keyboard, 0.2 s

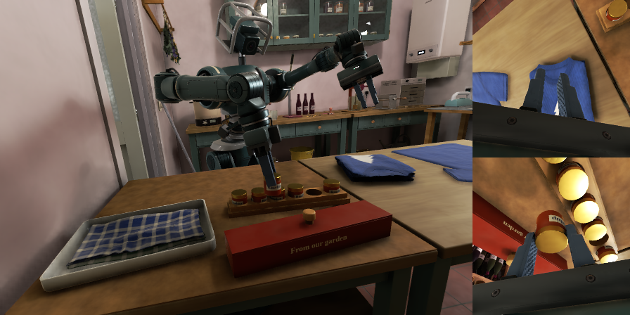R 68 181 474, 23 97 -6, 22 0 98, 39. L 391 40 656, 13 88 -45, -79 36 49, 18. Base. Camera 1105, -2 26 97, 100 8 0

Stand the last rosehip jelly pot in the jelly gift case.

R> d42 w22 x10
